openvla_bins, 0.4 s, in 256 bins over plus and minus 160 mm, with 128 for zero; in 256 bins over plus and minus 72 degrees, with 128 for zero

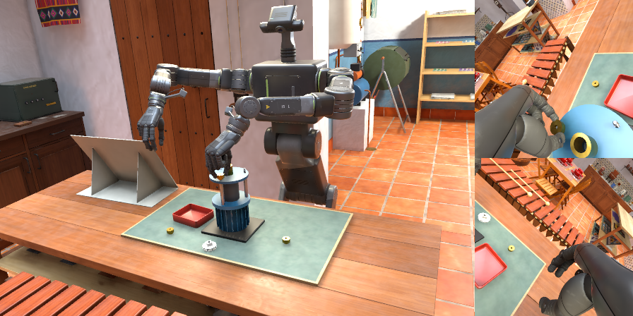R -292 -48 1414, 8 94 33, -33 34 -88, 41, tips 15 19 124, 24 75 126, 6 74 125, -10 40 66, -22 39 59. L -54 48 1219, 8 94 33, 90 -21 39, 9, tips 14 -30 124, 16 -63 125, 7 -44 67, -10 -40 60, -21 -40 54. Base. Camera 1519, -7 -94 -33

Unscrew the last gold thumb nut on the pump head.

128 128 128 128 128 128 109 128 128 128 128 128 128 128 128 128 128 128 128 128 128 128 128 128 128 123 59 104 0 129 128 128 128 128 128 128 128 125 128 127 127 128 127 126 128 128 128
